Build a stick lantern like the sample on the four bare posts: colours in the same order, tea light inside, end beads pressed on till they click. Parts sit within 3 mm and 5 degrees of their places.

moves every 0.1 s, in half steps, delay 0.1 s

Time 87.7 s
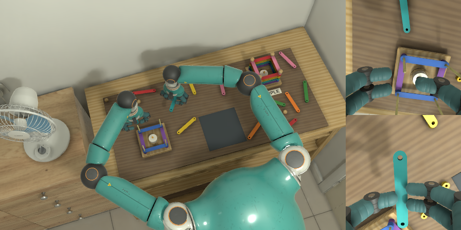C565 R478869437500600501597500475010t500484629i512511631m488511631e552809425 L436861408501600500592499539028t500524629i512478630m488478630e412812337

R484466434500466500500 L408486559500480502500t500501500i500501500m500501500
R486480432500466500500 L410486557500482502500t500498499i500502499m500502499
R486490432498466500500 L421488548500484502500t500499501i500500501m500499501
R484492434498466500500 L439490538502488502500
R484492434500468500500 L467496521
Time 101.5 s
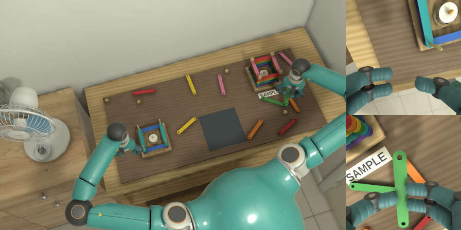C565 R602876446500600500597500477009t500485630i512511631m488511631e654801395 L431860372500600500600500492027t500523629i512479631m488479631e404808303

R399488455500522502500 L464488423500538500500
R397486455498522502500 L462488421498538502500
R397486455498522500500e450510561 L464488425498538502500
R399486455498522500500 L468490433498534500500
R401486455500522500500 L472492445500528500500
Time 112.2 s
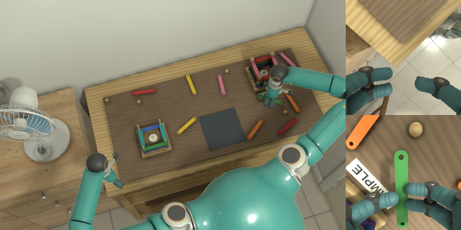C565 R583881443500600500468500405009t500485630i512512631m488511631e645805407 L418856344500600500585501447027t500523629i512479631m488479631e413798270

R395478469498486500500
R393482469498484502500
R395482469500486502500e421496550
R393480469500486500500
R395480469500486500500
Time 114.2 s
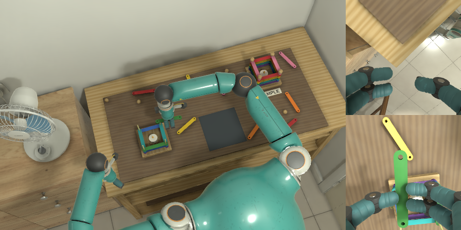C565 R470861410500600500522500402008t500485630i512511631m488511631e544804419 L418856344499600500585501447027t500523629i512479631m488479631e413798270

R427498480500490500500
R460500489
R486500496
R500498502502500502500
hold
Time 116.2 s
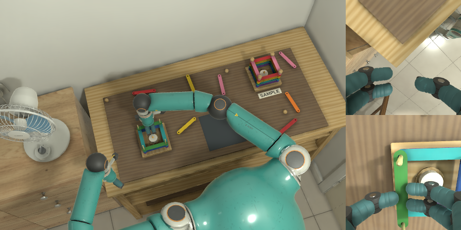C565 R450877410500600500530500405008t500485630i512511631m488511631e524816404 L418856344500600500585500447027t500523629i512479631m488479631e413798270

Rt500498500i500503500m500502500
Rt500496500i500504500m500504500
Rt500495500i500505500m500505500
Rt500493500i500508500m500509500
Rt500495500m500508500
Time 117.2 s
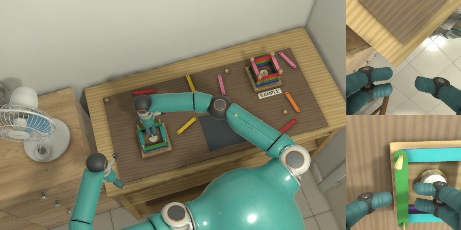C565 R450879410500600500530500405027t500477630i512521631m488522631e524817404 L418856344500600500585500447027t500523629i512479631m488479631e413798270

R508450512500492500500 L547506547500506500500
R517438524500484500500 L554506553500506498500
R527436537500474500500 L560508558500506498500e474518579
R533450545500466500500 L562508560
R537472551500462500500 L562506560500504500500
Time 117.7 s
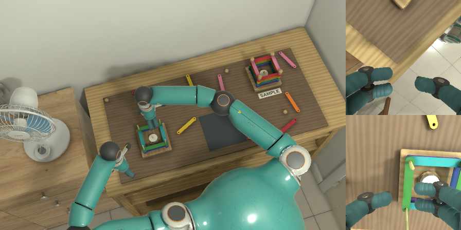C565 R453865415500600500541500409027t500477630i512521631m488522631e528810406 L430858356500600500582500443027t500523629i512479631m488479631e407803286

R538492553500462498500 L562508560500506500500
R538504553500462498500 L560508562502506500500
R538510553500462500500 L562508560502506498500
R538514553500462500500 L562508558500506498500e511512590
R538516553500462500500 L562508560500506500500
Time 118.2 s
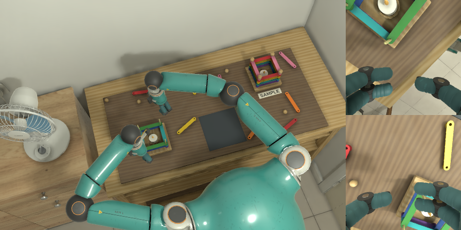C565 R463863429500600500570500429027t500477630i512521631m488522631e537809415 L446859372500600500579500439027t500523629i512479631m488479631e405808311

R537520551500462500500 L560508560500506500500
R537522551500462500500 L560508558500506500500
R537522551500462500500 L562508558502506500500
R537520551500462500500 L562512558502506500500
R538520553502462500500 L560516558500506500500e540506573
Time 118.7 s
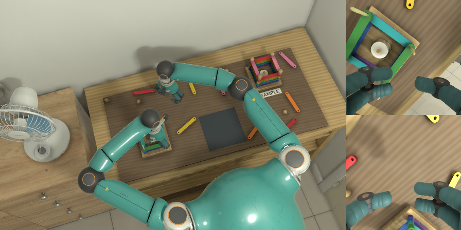C565 R473868443500600500591500458027t500477630i512521631m488522631e545812422 L463861389500600500576500435027t500523629i512479631m488479631e411812335

R538522553502462500500 L558518558500506500500
R538520553500462500500 L556524556
R538522553500462498500 L556534554502504498500
R535520551502462498500 L556538552502506498500
R537520551502460500500 L553538551500506500500
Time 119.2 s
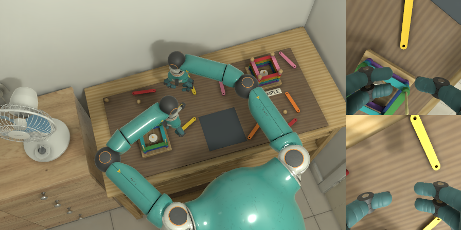C565 R483873457500600500600500492027t500477630i512521631m488522631e551816425 L478868404500600500573500431027t500523629i512479631m488479631e423815354

R540520553500460500500 L551538549500506500500
R537520551500464500500 L547536547502504500500
R529518543500468500500 L539532539502504500500
R525514535500474500500 L529526529
R515508520502484500500 L517516518
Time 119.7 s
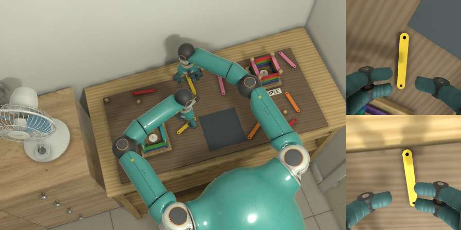C565 R493879471500600500597500526027t500477630i512521631m488522631e554820427 L491877417500600500569500428027t500523629i512479631m488479631e436821366

R504502506 L506506506
hold
hold
hold
hold
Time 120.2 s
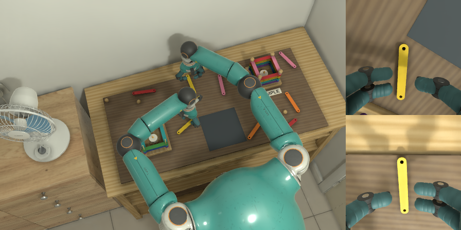C565 R495880473500600500594500533027t500477630i512521631m488522631e554820427 L494879419500600500569500428027t500523630i512479631m488479631e439823368

L490528490500502500500
L483556480
L485556482500502500500
L494534494t500494500i500504500m500504500
L500518500i500505500m500505500
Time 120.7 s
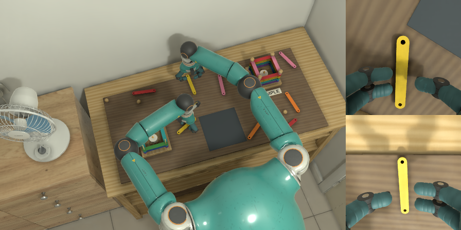C565 R495880473500600500594500533027t500477630i512521631m488522631e554820427 L491888416500600500568500427027t500523629i512479631m488479631e436827366

L502510500t500494500i500505500m500505500
L500504500i500505500m500505500
Lt500498500i500505500m500505500
Lt500498500i500505500m500505500
Lt500497500i500505500m500505500
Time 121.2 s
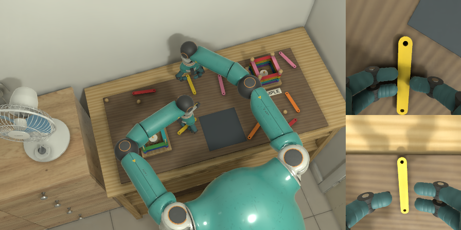C565 R495880473500600500594500533027t500477630i512521631m488522631e554820427 L491890416500600500568500427013t500516630i512486631m488486631e436829366

Lt500501500i500501500m500501500
Lt500498498i500502498m500502498
hold
Lt500496498i500503499m500503499
L500500500
L500494500
L498482500
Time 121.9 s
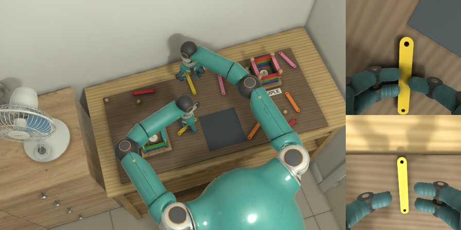C565 R495880473500600500594500533027t500477630i512521631m488522631e554820427 L491890416500600500568500427009t500515629i512489630m488489630e436828366

L488456496500492500500i500502499m500502499
L476430493500486500500
L466410489500480500500
L460404485500478500500
L451412481500472500500
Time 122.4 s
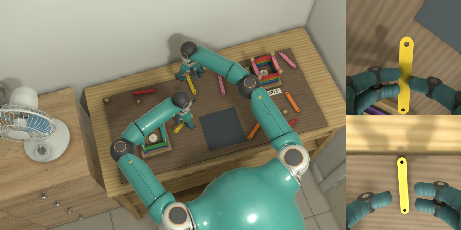C565 R495880473500600500594500533027t500477630i512521631m488522631e554820427 L486876415500600500574500433009t500515629i512489631m488489631e432821363

L441432480498466500500e465458463
L435458478498464500500e463472459
L433478476498462500500e461486455
L433490476500462500500e463488453
L433498474500462500500
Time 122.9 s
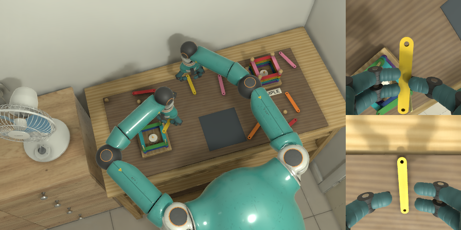C565 R495880473500600500594500533027t500477630i512521631m488522631e554820427 L471860409500600500591500459009t500515629i512489631m488489631e423812353

L431498476500462500500
L433500476498462500500
L433498476498462500500
L433498476500462502500
L433498476500462502500
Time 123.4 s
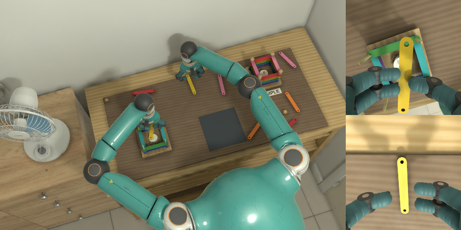C565 R495880473500600500594500533027t500477630i512521631m488522631e554820427 L453860402501600500600499493009t500515629i512489631m488489631e414811340

R500500500 L435500476500464500500
L439500478500466500500
L451498481500472500500
L472498489498484502500
hold
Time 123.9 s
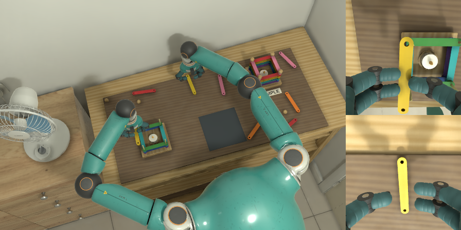C565 R495880473500600500594500533027t500477630i512521631m488522631e554820427 L437860396500600500597499525009t500515629i512489631m488489631e408810328

L500502502500500500500
hold
L500500500
R500504498 L504500500
R504530488 L520506501
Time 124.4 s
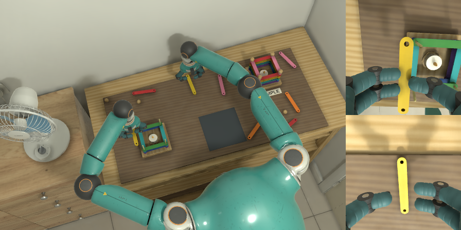C565 R495880473500600500594500533027t500477630i512521631m488522631e554820427 L436860396500600500596500527009t500515629i512489631m488489631e408810327

R507556478498498500500 L534512501500502500500
R506554484 L530516501
R502532494500500500500t500506500i500496500m500495500 L516516502
R498518498i500495500 L504516500
R500510500t500506500i500495500m500495500 L502516500
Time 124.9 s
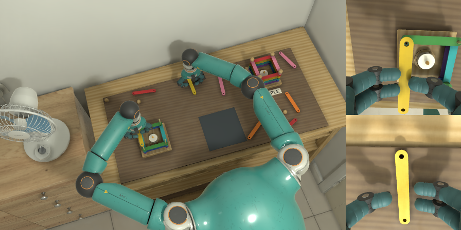C565 R496890470500600500594500534026t500478630i512521631m488521631e558825429 L441863396500600500596500527009t500515629i512489631m488489631e409812330

Ri500495500m500495500 L500518500e500500500
Rt500502500i500495500m500495500 L500522500
R500500500t500502500i500495500m500495500 L500528500
Rt500503500i500495500m500495500 L500536500
Rt500501500i500495500m500495500 L500538500
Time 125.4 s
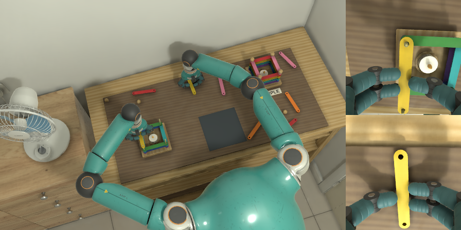C565 R496891470500600500594500533012t500484630i512513631m488513631e558826429 L442868396500600500596500527009t500515629i512489631m488489631e408813329

Rt500501499i500498499m500498499 L500534500t500498500
Rt500502497i500499498m500499498 L500522500t500499500i500501500m500501500
L500510500t500501500i500499500m500499500
Rt500505498i500497499m500497499 L500502500t500503500i500497500m500497500
Rt500504499 Lt500504500i500496500m500496500
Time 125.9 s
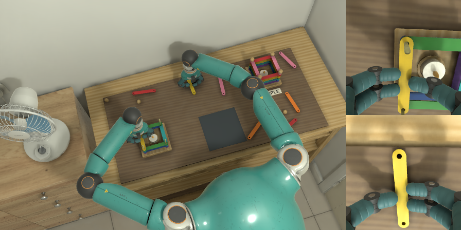C565 R496891470500600500594500533010t500485629i512512630m488512630e558826429 L442875396500600500596500527009t500515630i512488631m488489631e408816330

Lt500505500i500494500m500494500
Lt500506500i500492500m500492500
Lt500504500m500493500
hold
hold
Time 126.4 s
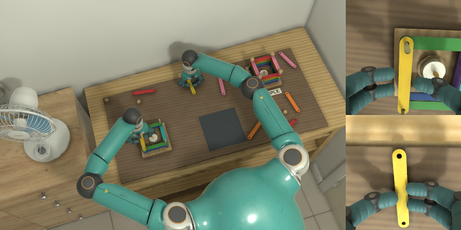C565 R496891470500600500594500533009t500485630i512511631m488511631e558826429 L442876396500600500596500527024t500522629i512480631m488481631e408816330

R500494500 L500486500
R498484496 L500470498
R491464482 L496462488500506500500
R485448462 L489460472500516500500
R476440439500502500500 L481456449500526500500
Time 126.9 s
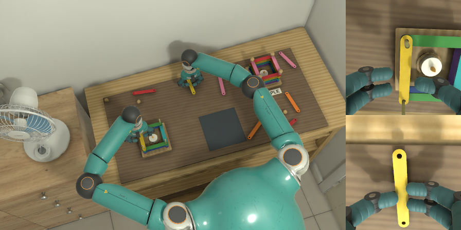C565 R495889469500600500594500533009t500485630i512511631m488511631e558824429 L442872396500600500596500526027t500523630i512479631m488478631e408814328

R468444419 L476452433500534500500
R463452407498502500500 L474462427500538500500
R459460401498502500500 L472474425500538500500
R461466401 L472482425498538500500
R459466401500502500500 L472482427498538500500
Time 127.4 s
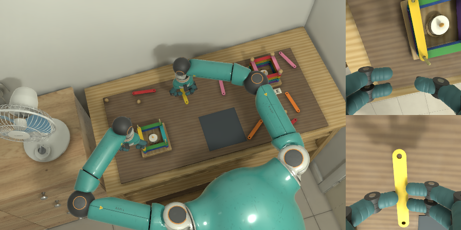C565 R487873447500600500595500532009t500485630i512511631m488511631e559815429 L435860378500600501600500495027t500523630i512479631m488478631e404808310

R461466403498504500500e470470483 L472482427500538500500
R461466401 L474484429500536500500
R461468401 L480488447498528500500
R461470403500502500500 L487494464498518500500
R466474419 L494498484498508500500
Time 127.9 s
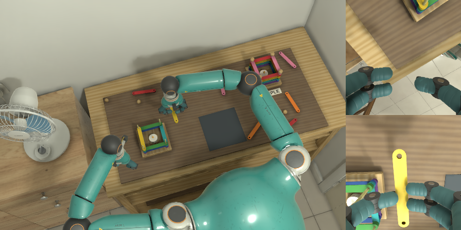C565 R477865423500600500595500530009t500485630i512511631m488511631e551808424 L429856361500600501594500465027t500523630i512479631m488478631e406803289

R474482437
R485490464 L500500502500500500500
R496496490
R500500500498500500500 L500500500
hold
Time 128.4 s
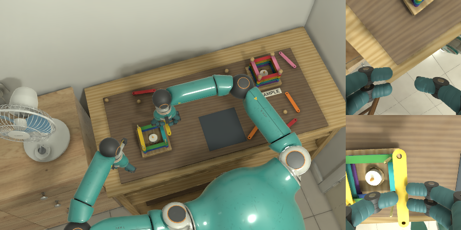C565 R471860407500600500596500529009t500485630i512511631m488511631e544805420 L428856358500600500591500460027t500523630i512479631m488478631e406803286

R498502498
R484506486500502500500
R471512475
R475514479
R488514488
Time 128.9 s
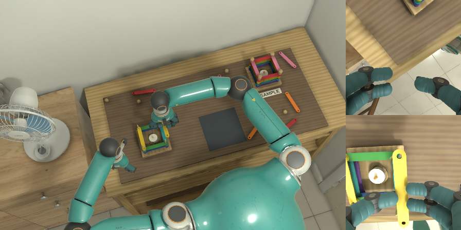C565 R468861404500600500596500528009t500485630i512511631m488511631e541806418 L428856358500600500592500460027t500523630i512479631m488478631e406803286

R496514498
R500516500
R500520500
R500522500
R500528500
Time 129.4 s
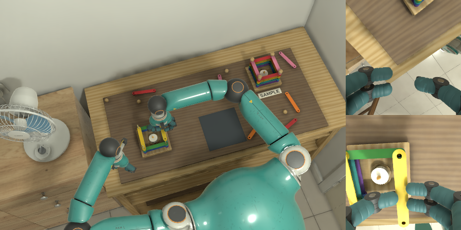C565 R466866402500600500596500528009t500485630i512511631m488511631e539808417 L428856358500600500592500460027t500523630i512479631m488478631e407803286

R500534500
R500538500
R500536500t500503499
R500524500t500501500i500499500m500499500
R500510500t500499500i500501500m500501500
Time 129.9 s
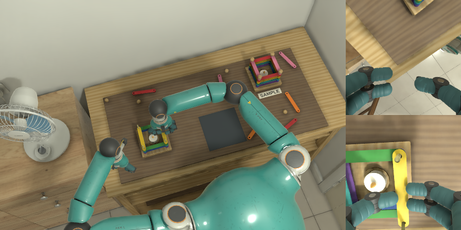C565 R466874402500600500596500528009t500485630i512511631m488511631e539813418 L428856358500600500592500460027t500523630i512479631m488478631e406803286

Rt500498500i500503500m500503500
Rt500496500i500504500m500504500
Rt500494500i500507500m500507500
Rt500494500i500509500m500509500
hold
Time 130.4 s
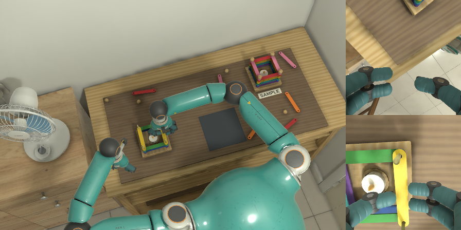C565 R466876402500600500596500528016t500481630i512515631m488515631e539814418 L428856358500600500592500460027t500523630i512479631m488478631e406803286

Ri500504500
hold
R500496500 L506500502
R500482500m500500499 L524504509500502500500
R512474504 L547508519
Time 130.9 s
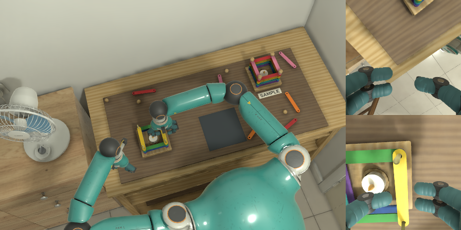C565 R466876402500600500596500528027t500477630i512521631m488522631e539814418 L428856358500600500592500460027t500523630i512479631m488478631e406803287

R544484515 L571512530500504500500
R579498526500498500500 L589514535500504498500e492512580
R599504531 L597514539500504498500e497508590
R605504531500498500500 L599514539500504500500
R607506531500496498500 L599516537500504500500
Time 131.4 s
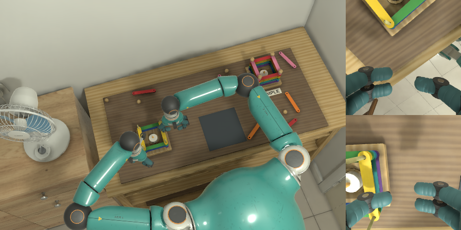C565 R480873407500600500596500529027t500477630i512521631m488522630e553811426 L447859365500600500590500457027t500523630i512479631m488478631e405806304

R607508533498496498500 L595516537500504498500
R605506533 L595514537500504498500
R607506533500498500500e608492513 L597516539500504498500e539508609
R607504533500496500500 L599516537502504500500
R605506533498496498500 L597514537502504500500
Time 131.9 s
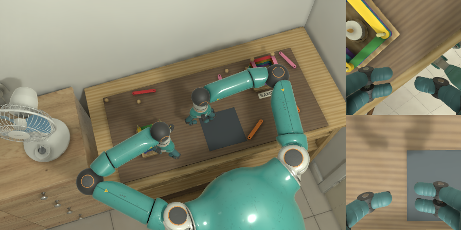C565 R509874416499600500595501532027t500477630i512521631m488522630e582811433 L473863376500600499589500453027t500523630i512479631m488478631e411810334

R605506531500496498500 L595516537500504498500
R607506533 L595516537500504498500
R605504533500498500500 L595516535500504500500e574504580
R605504533498496500500e601490463 L595516535502504500500
R607506533500496498500e599486455 L597516537502504498500
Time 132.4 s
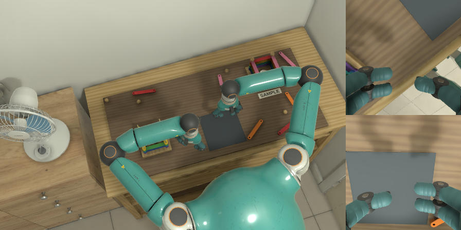C565 R538876425499600500594501535027t500477630i512521631m488522630e612810430 L498868386500600499587500450027t500523630i512479631m488478631e429812359

R605506533e597482447 L595514537500504498500
R605508531500496498500 L593518535500504500500
R605502533500496500500 L595514537502506500500
R607504533500496500500 L597514537
R607506533 L595516537500504498500
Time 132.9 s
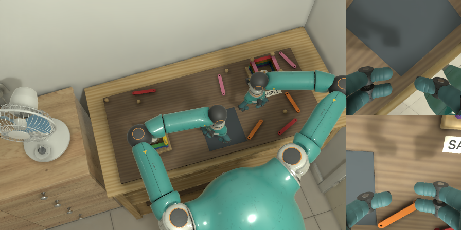C565 R566877433500600500593500538027t500477630i512521631m488522630e638806415 L524872396500600500585500447027t500523630i512479631m488478631e453814375

R607506533500498500500 L595516537500504498500
R607506533500496498500 L595516537502504500500
R607506533 L595516535502504500500
R603506531 L593514535502504500500
R597506531502498500500 L591516537502504500500
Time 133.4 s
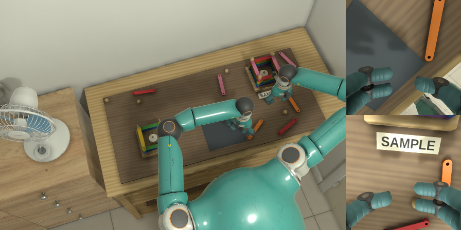C565 R592879441500600500592500540027t500477630i512521631m488522630e652802398 L548876405499600499583500444027t500523630i512479631m488478631e480817381

R579506524502496500500 L583514534502504498500
R544502513 L563510524
R512500504 L538506515500502500500
L516502508
hold
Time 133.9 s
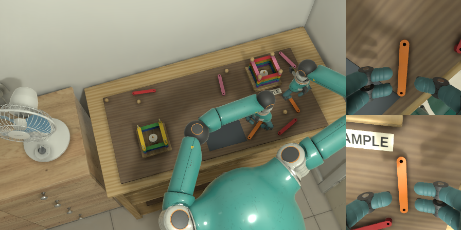C565 R611880447500600500591500542027t500477630i512521631m488522630e656800391 L569879413500600499581500441027t500523630i512479631m488478631e503819379

L500500502
hold
hold
L492530490
L485558480502502500500
